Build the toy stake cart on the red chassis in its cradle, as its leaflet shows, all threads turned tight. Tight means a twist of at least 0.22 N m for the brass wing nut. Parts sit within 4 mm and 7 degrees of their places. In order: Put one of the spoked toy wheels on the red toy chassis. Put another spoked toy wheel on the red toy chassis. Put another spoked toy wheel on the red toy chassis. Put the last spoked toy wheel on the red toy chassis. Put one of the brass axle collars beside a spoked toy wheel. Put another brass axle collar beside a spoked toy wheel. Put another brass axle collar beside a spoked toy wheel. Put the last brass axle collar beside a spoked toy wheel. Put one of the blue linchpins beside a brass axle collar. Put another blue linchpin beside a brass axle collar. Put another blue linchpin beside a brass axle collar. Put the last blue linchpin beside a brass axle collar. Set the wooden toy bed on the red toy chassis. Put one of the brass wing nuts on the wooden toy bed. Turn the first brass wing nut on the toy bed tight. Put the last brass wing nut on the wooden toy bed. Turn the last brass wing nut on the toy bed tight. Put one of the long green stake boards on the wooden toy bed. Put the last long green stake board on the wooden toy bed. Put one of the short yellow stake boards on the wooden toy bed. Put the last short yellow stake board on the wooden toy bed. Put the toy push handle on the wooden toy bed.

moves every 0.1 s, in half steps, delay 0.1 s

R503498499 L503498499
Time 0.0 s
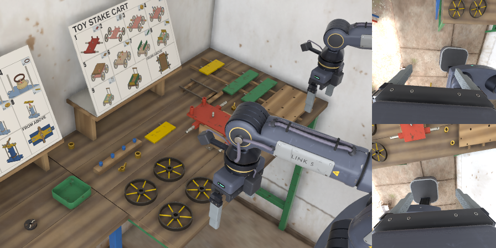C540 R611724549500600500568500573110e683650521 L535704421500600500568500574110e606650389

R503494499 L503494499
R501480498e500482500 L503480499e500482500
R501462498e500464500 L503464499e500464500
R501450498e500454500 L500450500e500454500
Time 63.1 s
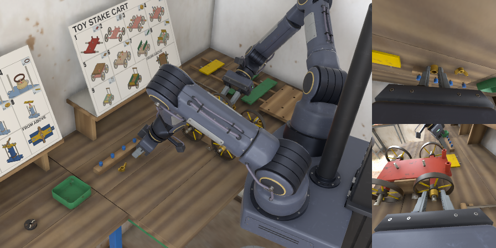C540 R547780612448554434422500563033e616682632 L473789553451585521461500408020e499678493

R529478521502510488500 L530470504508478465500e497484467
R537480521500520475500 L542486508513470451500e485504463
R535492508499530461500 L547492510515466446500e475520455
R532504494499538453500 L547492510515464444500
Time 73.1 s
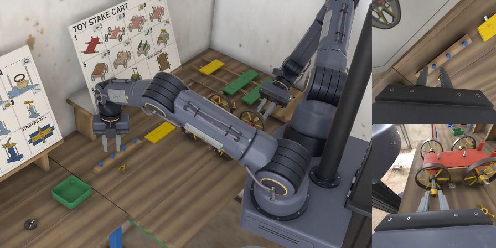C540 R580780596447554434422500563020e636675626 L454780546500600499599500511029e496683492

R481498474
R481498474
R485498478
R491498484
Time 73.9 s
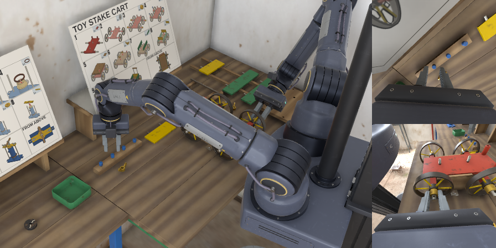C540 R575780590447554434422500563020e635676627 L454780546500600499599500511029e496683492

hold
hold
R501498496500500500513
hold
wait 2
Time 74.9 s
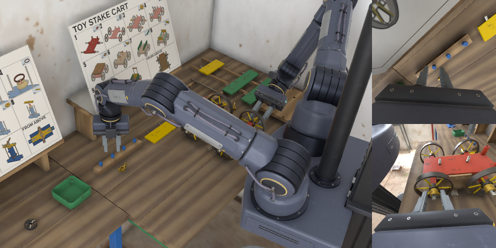C540 R576779591447554434422500563033e635675627 L454781546500600499599500511029e496683492

R520478522 L501526496
R514484515 L501522496
R509490510 L501518496
L503510497
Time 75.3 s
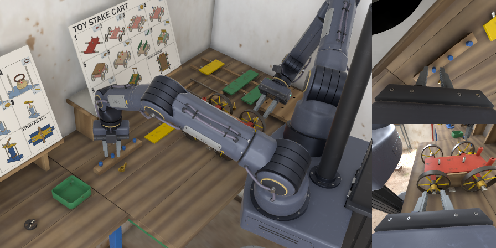C540 R579776595447554434422500563033e636671624 L454786545500600499599500511029e495686493

L501506496
hold
L501500498
L501500498502500501472
hold
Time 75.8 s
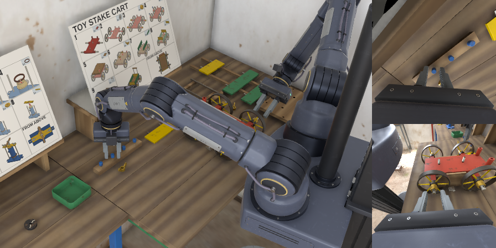C540 R579776596447554434422500563033e636671624 L454788545500600499599500511029e495687493

hold
hold
hold
hold
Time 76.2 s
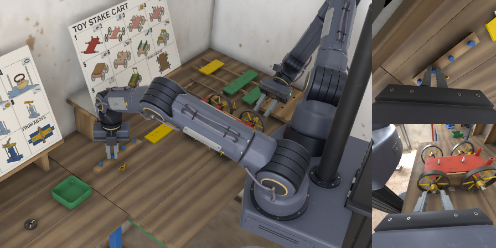C540 R579776596447554434422500563033e636671624 L454788545500600500599500511011e495687493

L503496499
L503486499
L503474497500502500500
L511460498501504498500
L528452499501506498500
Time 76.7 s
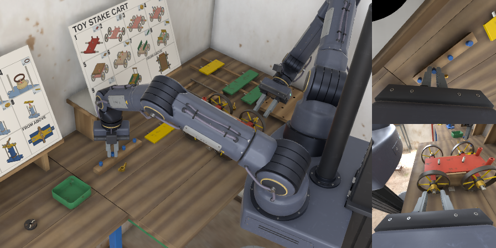C540 R579776596447554434422500563033e636671624 L454785545499600500599501511011e496685492

L563460503500514500500
L590476504500524500500
R501498498 L607486504498528499500
L609486502499528497500
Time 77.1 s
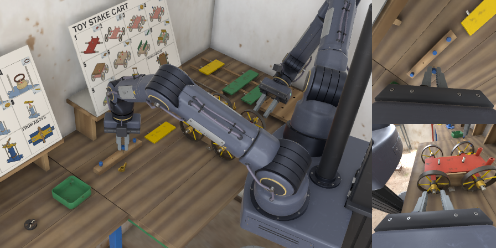C540 R579776596447554434422500563033e636671624 L465778546499600500600501500011e499675490

L609486502501528498500
L609486502500528500500e525462500
L609486504500526500500
L611486505500528500500
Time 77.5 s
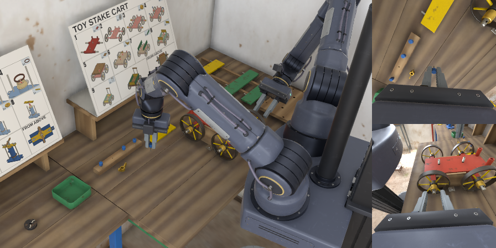C540 R579775596447554434422500563033e636670624 L488775547500600500598500480011e505665490

L609486504501528498500
L609486504501526498500
L609484504500528500500
L609484504500528500500
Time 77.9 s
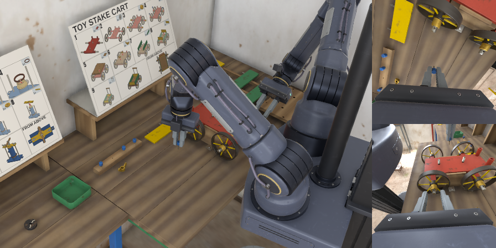C540 R579775596447554434422500563033e636671624 L511773548500600500592500462011e512658493

L605486503498526499500
L599488503498524499500
L582490501501522498500
L563492501501516498500
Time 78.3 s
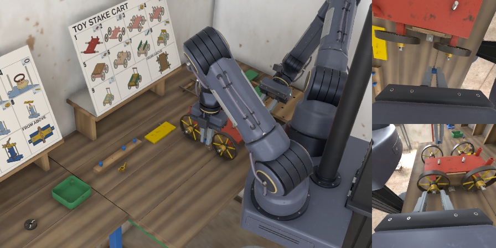C540 R579775596447554434422500563033e636671624 L532770550499600499583500445011e520653498

L540494499501510498500
L523496500500506500500
L511498498
hold
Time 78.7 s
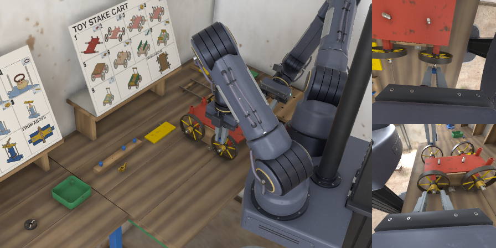C540 R579775596447554434422500563033e636670624 L542769550500600500578500437011e524652501

hold
L499498497
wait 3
L501500498
L501502498
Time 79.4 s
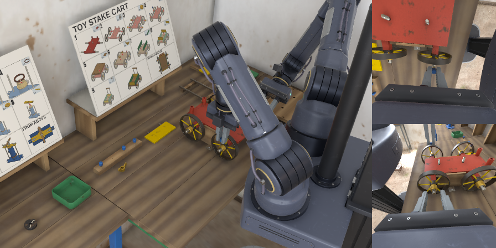C540 R579775596447554434422500563033e636670624 L542769550500600500578500437011e524652501

L501504498
L499508496
L499508496
L499510496
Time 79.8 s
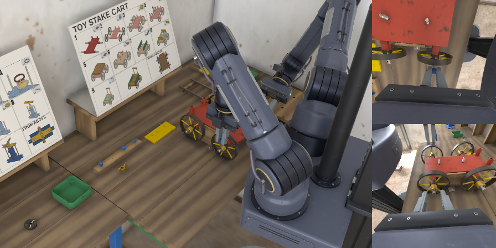C540 R579775596447554434422500563033e636670624 L542770550500600500578500437011e524652501

L501510498
L501510498
L501508498
L501510496
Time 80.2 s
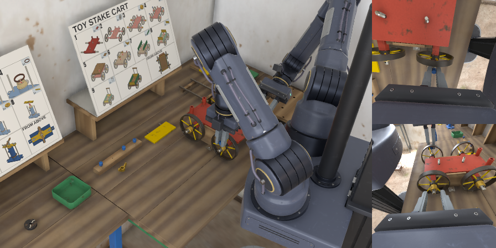C540 R579775596447554434422500563033e636670624 L542772550500600500578500437011e524654503

L499510496
L499508497
L499508497
L501508496
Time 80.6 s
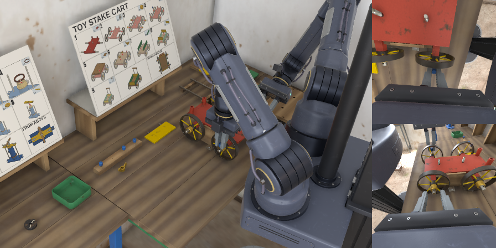C540 R579775596447554434422500563033e636670624 L542775550500600500578500437011e524655504

hold
L501502496
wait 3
L499500497500500500513
hold
